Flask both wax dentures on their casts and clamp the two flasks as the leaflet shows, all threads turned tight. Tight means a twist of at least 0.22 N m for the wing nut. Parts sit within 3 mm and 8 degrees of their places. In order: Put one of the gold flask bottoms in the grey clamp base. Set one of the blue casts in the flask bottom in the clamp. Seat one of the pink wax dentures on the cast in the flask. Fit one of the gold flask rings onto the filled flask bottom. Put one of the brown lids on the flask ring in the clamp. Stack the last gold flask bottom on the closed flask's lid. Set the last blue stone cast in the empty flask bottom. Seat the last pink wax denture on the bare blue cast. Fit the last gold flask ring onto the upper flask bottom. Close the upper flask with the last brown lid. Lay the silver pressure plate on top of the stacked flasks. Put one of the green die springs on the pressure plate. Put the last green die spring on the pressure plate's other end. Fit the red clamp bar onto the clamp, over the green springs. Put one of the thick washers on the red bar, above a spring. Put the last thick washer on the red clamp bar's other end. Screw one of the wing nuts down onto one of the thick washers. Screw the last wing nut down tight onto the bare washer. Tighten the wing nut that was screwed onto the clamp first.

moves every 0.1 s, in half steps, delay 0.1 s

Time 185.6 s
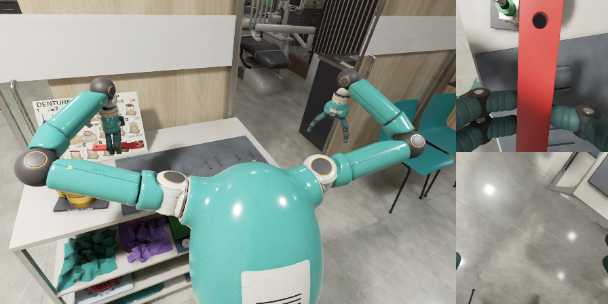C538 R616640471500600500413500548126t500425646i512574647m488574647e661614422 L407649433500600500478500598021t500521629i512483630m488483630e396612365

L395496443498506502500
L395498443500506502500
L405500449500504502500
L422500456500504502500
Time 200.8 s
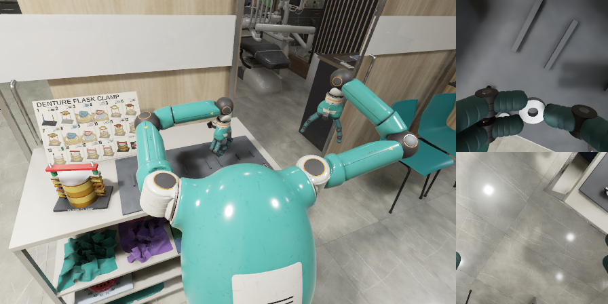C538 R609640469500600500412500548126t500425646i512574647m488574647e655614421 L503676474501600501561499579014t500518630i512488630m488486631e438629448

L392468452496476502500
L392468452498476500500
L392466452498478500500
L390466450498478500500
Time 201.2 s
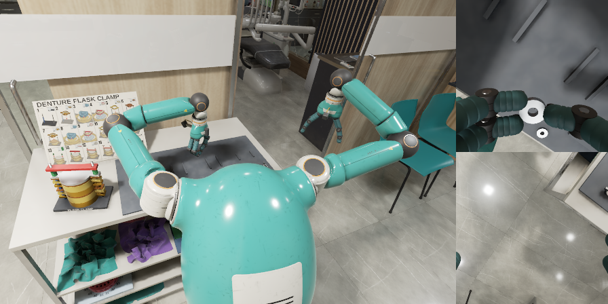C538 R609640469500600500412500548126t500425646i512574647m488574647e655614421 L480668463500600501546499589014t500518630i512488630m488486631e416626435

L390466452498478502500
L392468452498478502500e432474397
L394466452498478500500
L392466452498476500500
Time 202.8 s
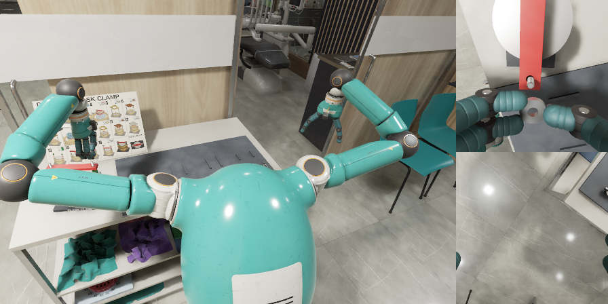C538 R609640469500600500412500548126t500425646i512574647m488574647e655614421 L391647422500600500485500599014t500518630i512488630m488486631e393610351

L496500498
hold
hold
L500506502
L502516502
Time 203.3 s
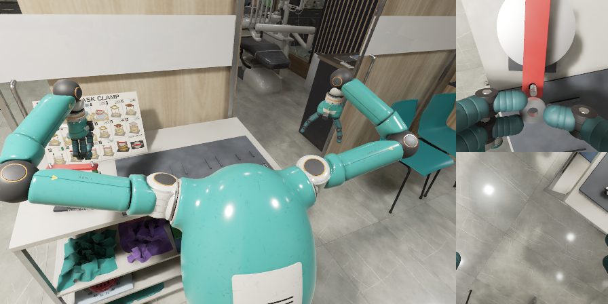C538 R609640469500600500412500548126t500425646i512574647m488574647e655614421 L390647421499600499483500599014t500518630i512488630m488486631e393609350

L502526502
L502530500
L502526500
L500518500
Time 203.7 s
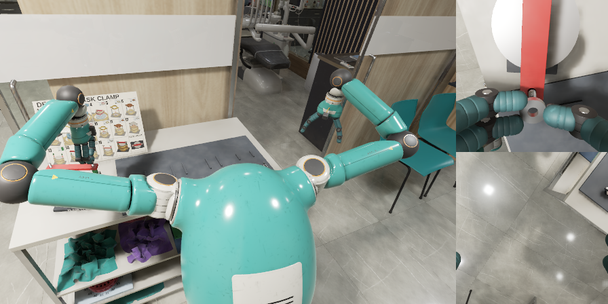C538 R609640469500600500412500548126t500425646i512574647m488574647e655614421 L390653422499600499484501599014t500518630i512488630m488486631e394609349

L500508500
hold
hold
L498502500
L498504500
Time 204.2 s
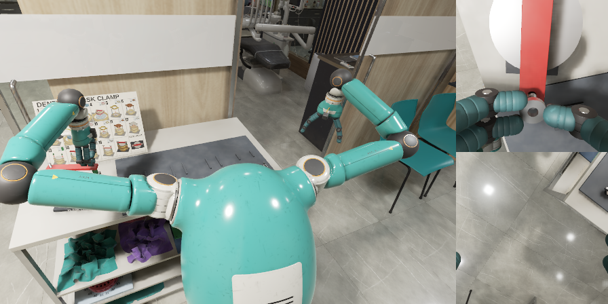C538 R609640469500600500412500548126t500425646i512574647m488574647e655614421 L390655422499600499484500599014t500518630i512488630m488486631e394609349

L500508500
L500512498
hold
L500502500
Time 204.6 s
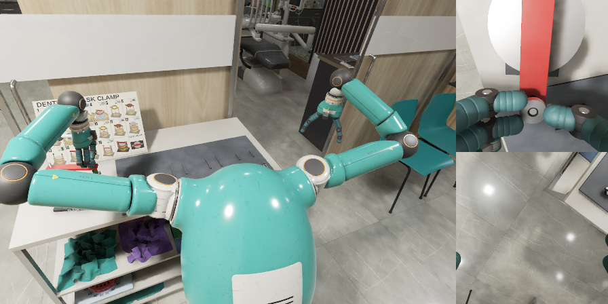C538 R609640469500600500412500548126t500425646i512574647m488574647e655614421 L390657421499600499484501599014t500518630i512488630m488486631e394609348

hold
hold
L500508500
L500516500
L500518500
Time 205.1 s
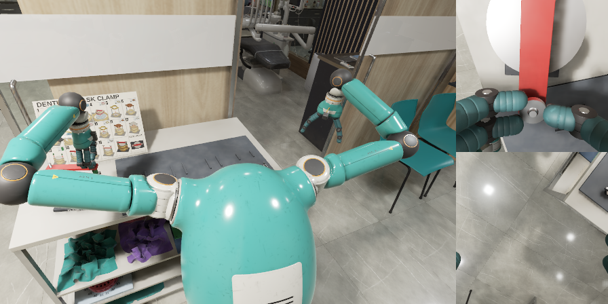C538 R609640469500600500412500548126t500425646i512574647m488574647e655614421 L390658422499600499484500599014t500518630i512488630m488486631e394609348

L500514500
L500508500
hold
L500502500
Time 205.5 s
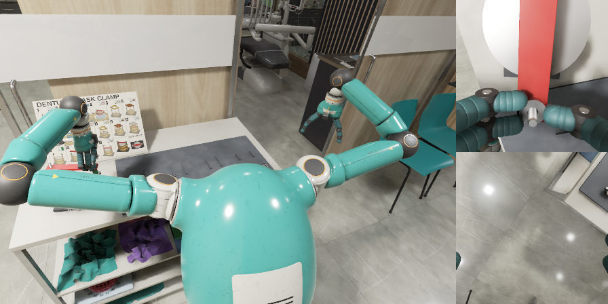C538 R609640469500600500412500548126t500425646i512574647m488574647e655614421 L390660422499600499484500599014t500518630i512488630m488486631e394609348

hold
Li500501499m500502499
Lt500499500i500501500m500501500
Lt500501500i500499500m500499500
Lt500503500i500498500m500498500
Lt500504500i500496500m500496500
Lt500505500i500495500m500495500
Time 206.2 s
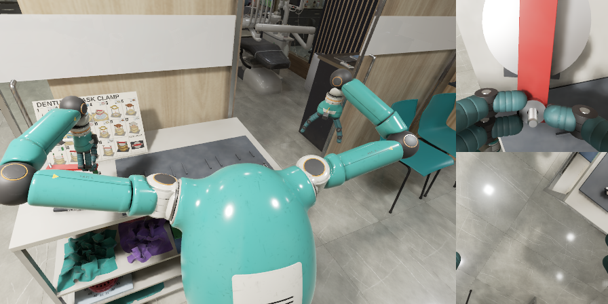C538 R609640469500600500412500548126t500425646i512574647m488574647e655614421 L390660422499600499484500599015t500519630i512488631m488485631e394609348

Lt500504500i500491500m500493500
hold
Lt500501500
hold
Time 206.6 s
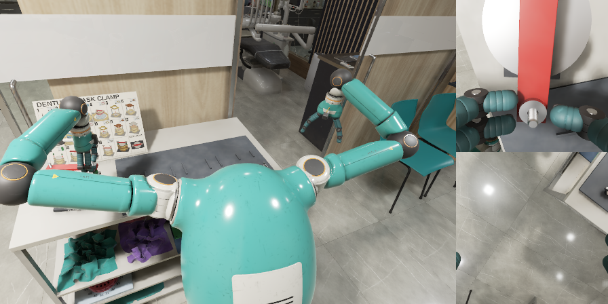C538 R609640469500600500412500548126t500425646i512574647m488574647e655614421 L390660422499600499484501599028t500524630i512480631m488479631e394609348

hold
Lm500500499
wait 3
L500486500
L502470500
L508446504500502500500
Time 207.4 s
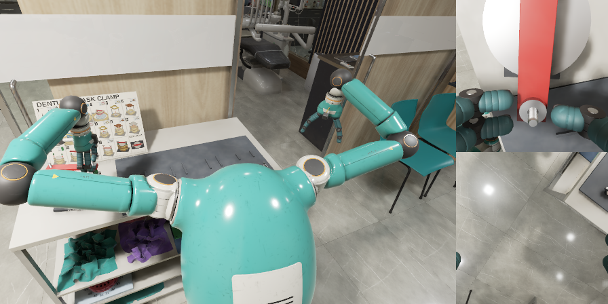C538 R609640469500600500412500548126t500425646i512574647m488574647e655614421 L390659422499600499484500599029t500524630i512478631m488477630e394609348

L520430511500508500500
L557446526500518498500
L594472540500530500500
L610492550500536500500
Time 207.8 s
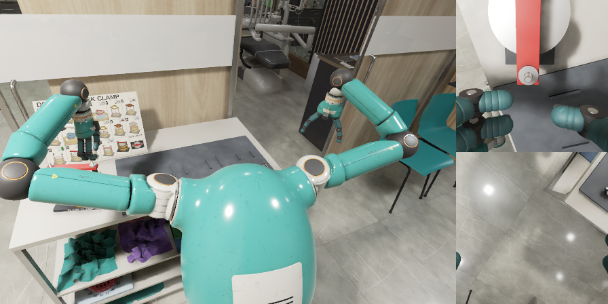C538 R609640469500600500412500548126t500425646i512574647m488574647e655614421 L397647425500600500491500600030t500524630i512477631m488477630e392609353

L612508550500536500500
L610522550500536500500
L608532548500534498500e496520602
L608544544500534498500e506516602
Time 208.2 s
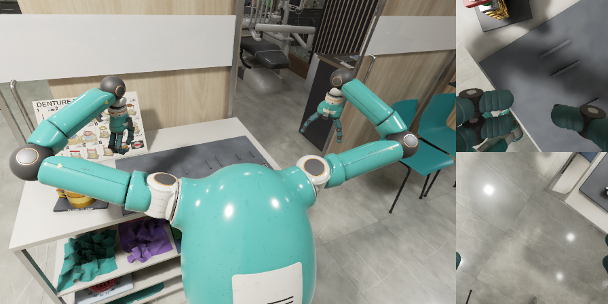C538 R609640469500600500412500548126t500425646i512574647m488574647e655614421 L421648436499600500518500598030t500524630i512477631m488477630e388614374

L606550540500534498500
L607552536500534498500
L607552530500532498500
L609554524500532500500
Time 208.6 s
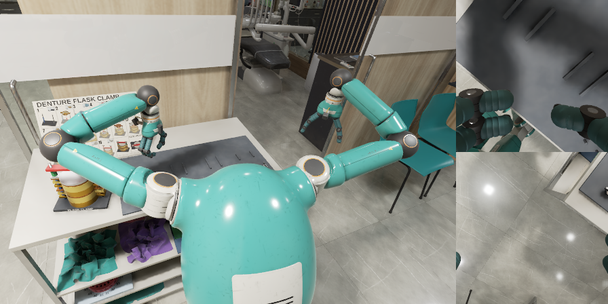C538 R609640469500600500412500548126t500425646i512574647m488574647e655614421 L445659445500600500543500590030t500524630i512477631m488477630e391619398

L611554520502532500500e550528604
L611552520502534498500e560524598
L611550520500534498500
L611550520500532498500
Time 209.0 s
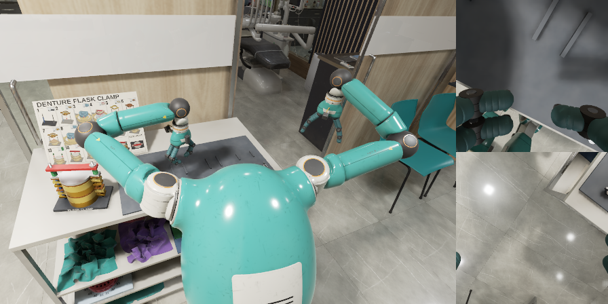C538 R609640469500600500412500548126t500425646i512574647m488574647e655614421 L469670450499600500564500577030t500524630i512477631m488477630e402625421

L611552520500532498500
L611552520502534500500
L607552518502532500500
L597546516502528498500
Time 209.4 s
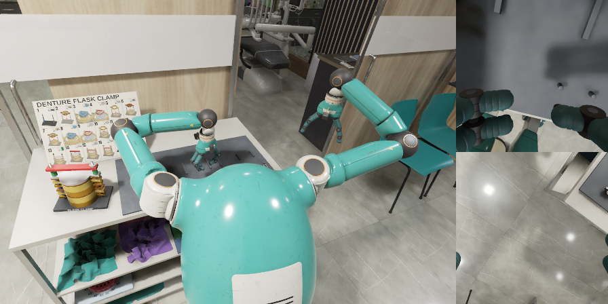C538 R609640469500600500412501548126t500425646i512574647m488574647e655614421 L494682455499600500581501558030t500524630i512477631m488477630e422633441

L581538515500524498500
L554526510500516498500
L532514505502510500500
L514506501
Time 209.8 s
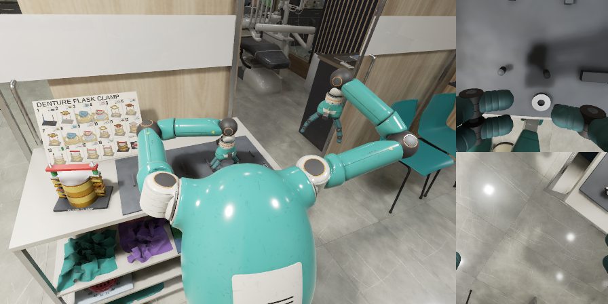C538 R609640469500600500412500548126t500425646i512574647m488574647e655614421 L512690458500600499590501543030t500524630i512477631m488477630e439639449

hold
L500500500500500498500
hold
L500502500
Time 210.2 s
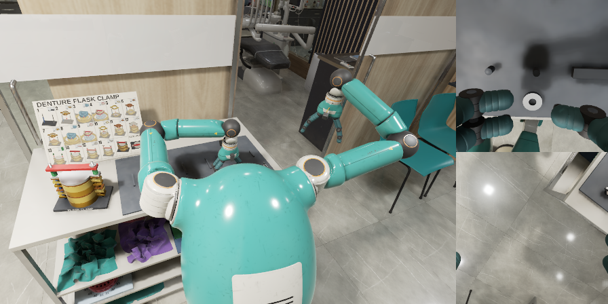C538 R609640469500600500412500548126t500425646i512574647m488574647e655614421 L514691458500600500591500540030t500524630i512477631m488477630e440639449

L502510496
L504522490
L507538486
L509548484
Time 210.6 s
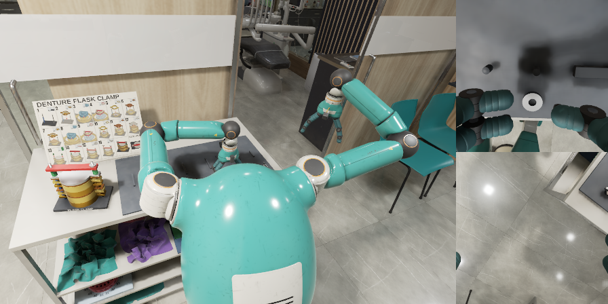C538 R609640469500600500412500548126t500425646i512574647m488574647e655614421 L514694457500600500591500541030t500524630i512477631m488477630e441640449

L506542488
L502528496
L500512500
hold
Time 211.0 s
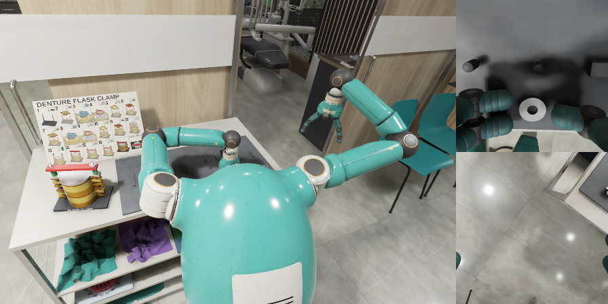C538 R609640469500600500412500548126t500425646i512574647m488574647e655614421 L516702455500600500591500540030t500524630i512477631m488477630e441646449

L500500500
hold
Lt500495500i500504500m500504500
Li500505500m500505500
Lt500495500i500505500
Lt500497500i500505500m500505500
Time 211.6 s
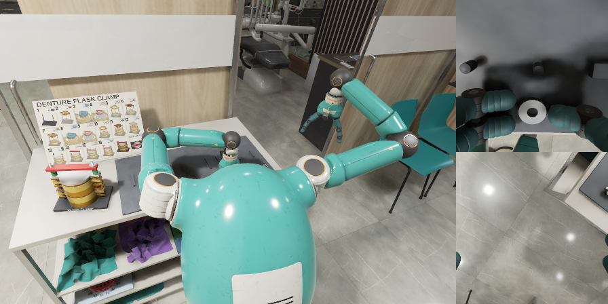C538 R609640469500600500412500548126t500425646i512574647m488574647e655614421 L516703455500600500591500540023t500521630i512480631m488480630e441646449

Lt500498500i500505500m500505500
Lt500497500i500505500m500505500
Lt500497500i500505500m500505500
Lt500501500i500505500m500499500
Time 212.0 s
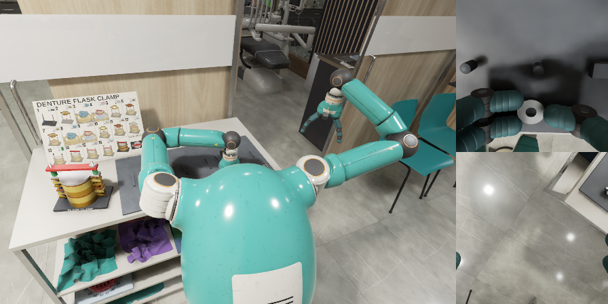C538 R609640469500600500412500548126t500425646i512574647m488574647e655614421 L516703455500600500591500540015t500518630i512486631m488485631e441646449

Lt500499499i500501499m500501499
Lt500498498i500501498m500502498
Lm500502499
Lt500497499i500501499m500503499
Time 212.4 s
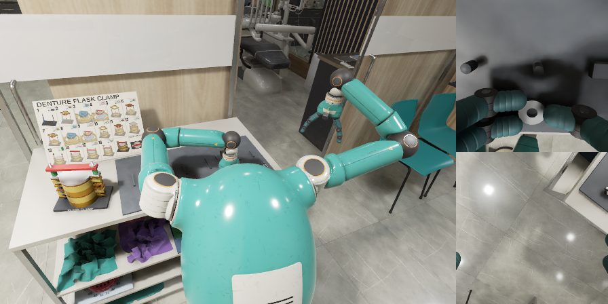C538 R609640469500600500412500548126t500425646i512574647m488574647e655614421 L516703455500600500591500540014t500517630i512487630m488485631e441646449

Li500501500
hold
Lt500498499
L500498500
L500488500
L498474500
L490450498500496500500
L476432497500492500500
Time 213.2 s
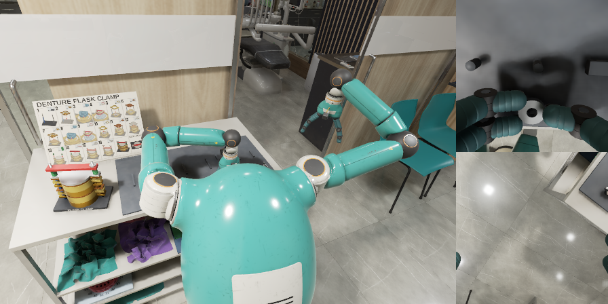C538 R609640469500600500412500548126t500425646i512574647m488574647e655614421 L515700455500600500591500541014t500517630i512487630m488485631e441644449

L444432494500482500500e449452482
L414440491500472500500i500502499
L395448488498466500500t500497499
L389454486498466500500
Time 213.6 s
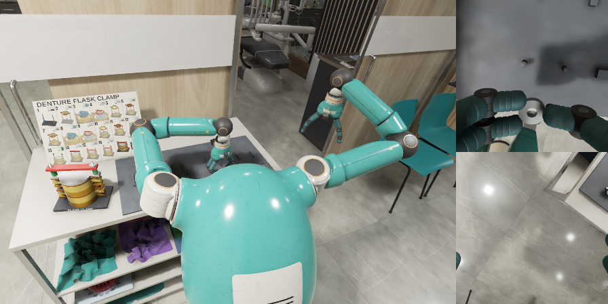C538 R609640469500600500412500548126t500425646i512574647m488574647e655614421 L504686454500600501585499552014t500517630i512488630m488485631e430635445

L391456486498466500500
L391456488498464502500
L389456488498464502500
L389456486500464500500
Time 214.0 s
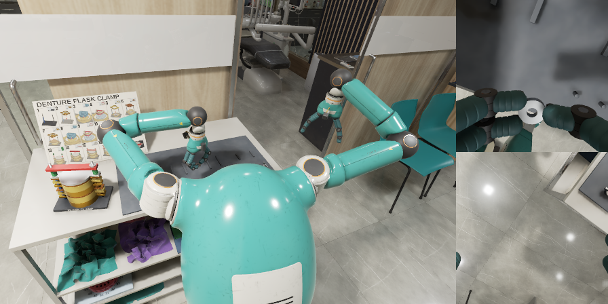C538 R609640469500600500412500548126t500425646i512574647m488574647e655614421 L479675450500600500568499573014t500517630i512488630m488485631e409629429

L391456486500464502500e434464400
L391454486498464502500
L391454484498464500500
L393456478498466500500
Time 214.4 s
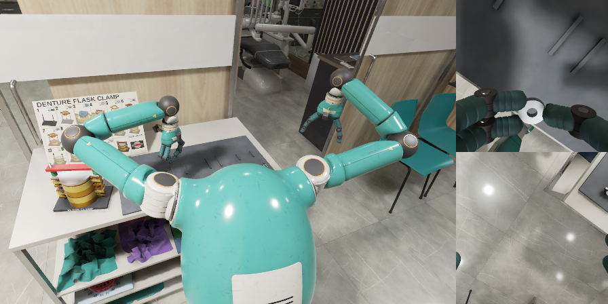C538 R609640469500600500412500548126t500425646i512574647m488574647e655614421 L455665447500600500545500589014t500517630i512488630m488485631e394622407

L393456474500466502500
L393456470500464502500
L395460466500464502500
L393466466500464500500
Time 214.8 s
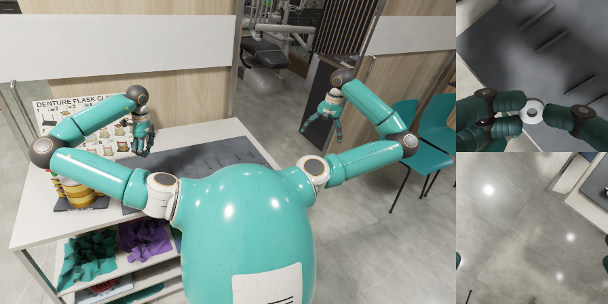C538 R609640469500600500412500548126t500425646i512574647m488574647e655614421 L431655441500600500519500598014t500517630i512488630m488485631e388617383

L391476466498462500500
L389484464498462502500
L389490464500462502500
L386494462500462502500e512490444
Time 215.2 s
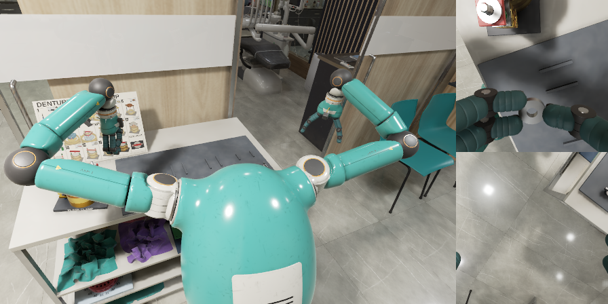C538 R609640469500600500412500548126t500425646i512574647m488574647e655614421 L407649433500600500491500600014t500517630i512488630m488485631e390612364

L386496462500462502500
L389496464500462502500
L389498464498462502500
L391498466500464502500
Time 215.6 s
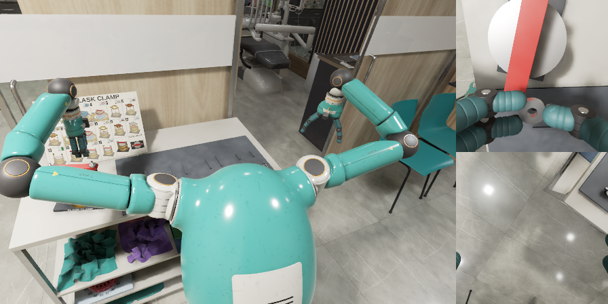C538 R609640469500600500412500548126t500425646i512574647m488574647e655614421 L382648424500600500462500593014t500517630i512488630m488485631e392610354

L405498470500468502500
L421498475500472500500
L445498484500482500500
L470500491498490502500
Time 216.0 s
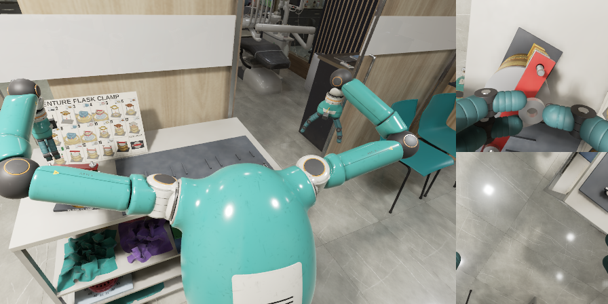C538 R609640469500600500412500548126t500425646i512574647m488574647e655614421 L360648417501600500440501580014t500517630i512488630m488485631e392609353

L488500496
L496500500500498502500
hold
hold
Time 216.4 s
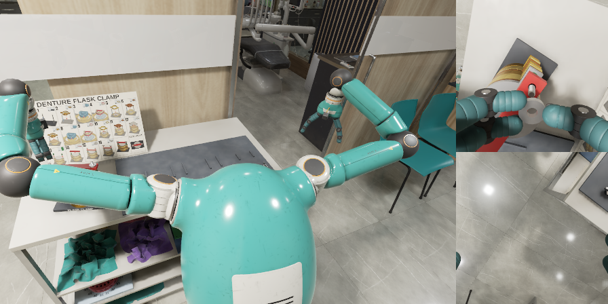C538 R609640469500600500412500548126t500425646i512574647m488574647e655614421 L356648416500600499436501577014t500517630i512488630m488485631e392610354

L502506500
L502514500
L502524500
L502528500
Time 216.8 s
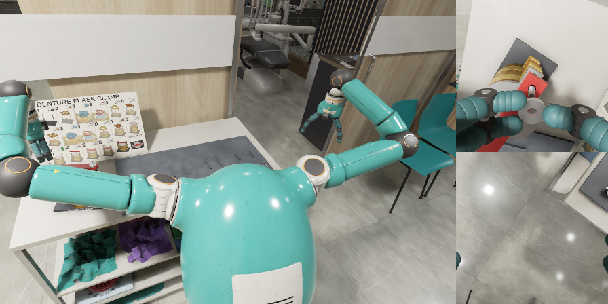C538 R609640469500600500412500548126t500425646i512574647m488574647e655614421 L356649416500600499436500577014t500517630i512488630m488485631e392609354

L502526500
L500518500
L500508500
hold
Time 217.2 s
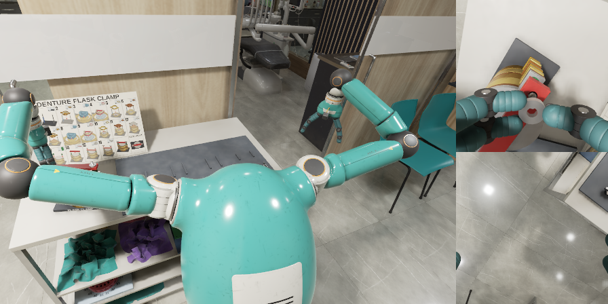C538 R609640469500600500412500548126t500425646i512574647m488574647e655614421 L356654416500600499436500577014t500517630i512488630m488485631e393609352

hold
hold
L498502500
L498504500
L500508500
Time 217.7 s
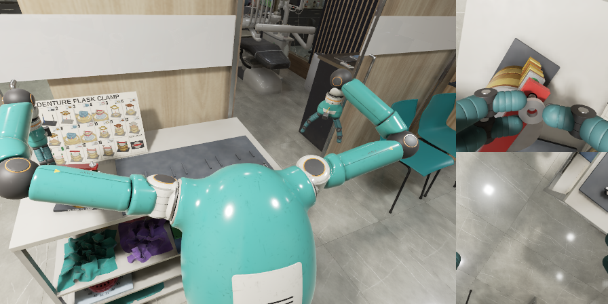C538 R609640469500600500412500548126t500425646i512574647m488574647e655614421 L356655416500600499436500577014t500517630i512488630m488485631e393609352

L500510500
hold
L500502500
hold
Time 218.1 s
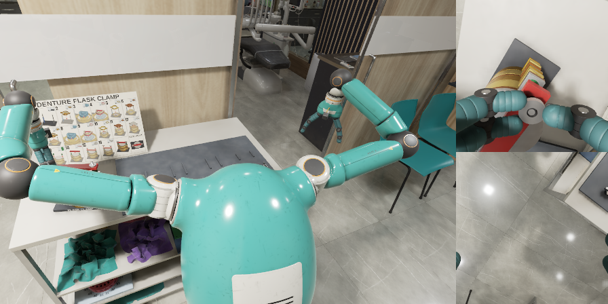C538 R609640469500600500412500548126t500425646i512574647m488574647e655614421 L356656416500600499436500577014t500517630i512488630m488485631e393609352

hold
L500508500
L500516500
L500518500
L500516500
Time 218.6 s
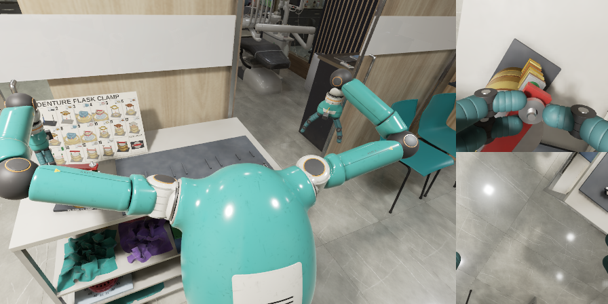C538 R609640469500600500412500548126t500425646i512574647m488574647e655614421 L356659416500600499436500577014t500517630i512488630m488485631e393609352

hold
L500502500
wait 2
Lt500499499i500501500m500502499
Lt500500501i500501500m500501500
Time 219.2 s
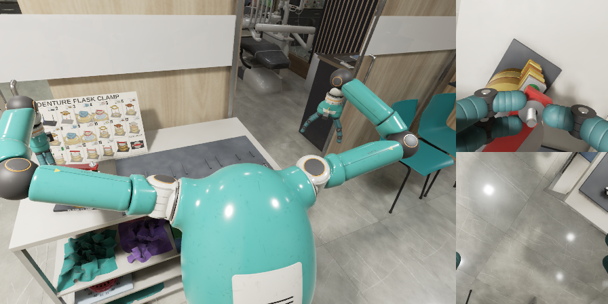C538 R609640469500600500412500548126t500425646i512574647m488574647e655614421 L356660416500600499436500577014t500517630i512488630m488485631e393609352

Lt500502500i500498500m500498500
Lt500503500i500497500m500497500
Lt500505500i500495500m500495500
Lt500506500i500491500m500493500
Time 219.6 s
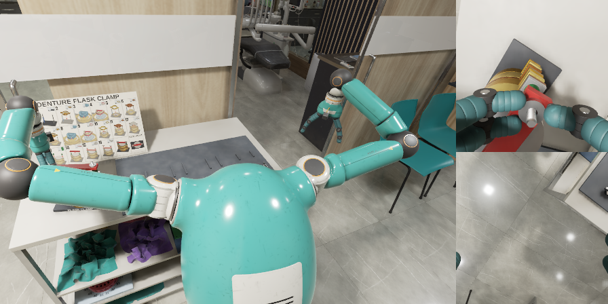C538 R609640469500600500412500548126t500425646i512574647m488574647e655614421 L356660416500600499436500577017t500519630i512486631m488484631e393609352

Lt500504500m500495500
hold
hold
hold
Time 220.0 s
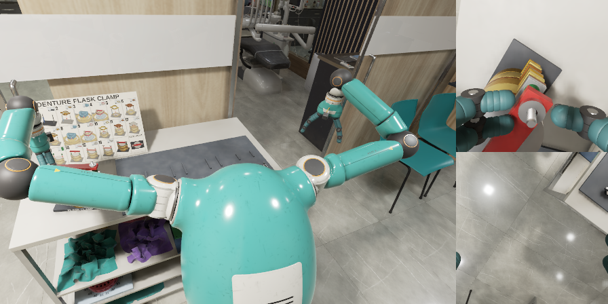C538 R609640469500600500412500548126t500425646i512574647m488574647e655614421 L356660416500600499436500577029t500524630i512478631m488478631e393609352

Lt500499500
hold
L500494500
L500480500
L500470500e496508504
L500468500
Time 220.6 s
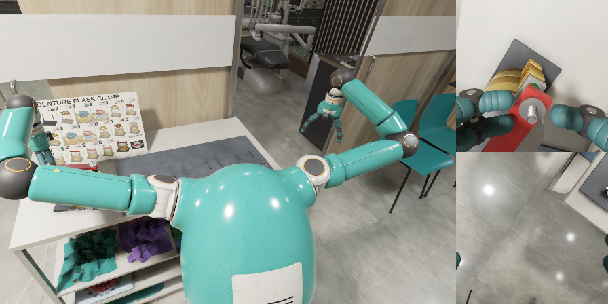C538 R609640469500600500412500548126t500425646i512574647m488574647e655614421 L356658416500600499436500577029t500523630i512477631m488478631e393609352

L500476500
L500488500
hold
hold
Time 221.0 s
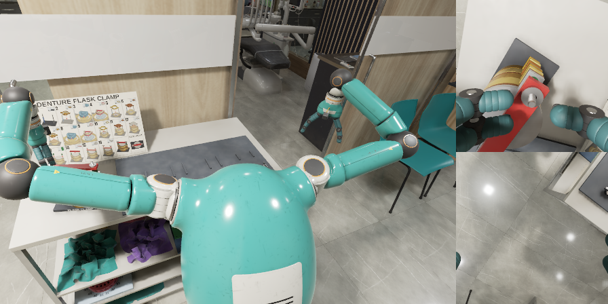C538 R609640469500600500412500548126t500425646i512574647m488574647e655614421 L356653416500600499436500577029t500523630i512477631m488478631e392610353

Lt500501500
Lt500506506i500494506m500494506
Lt500520514i500478515m500478515
Lt500537516i500461516m500461516
Lt500542509i500458508m500458508
Lt500530502
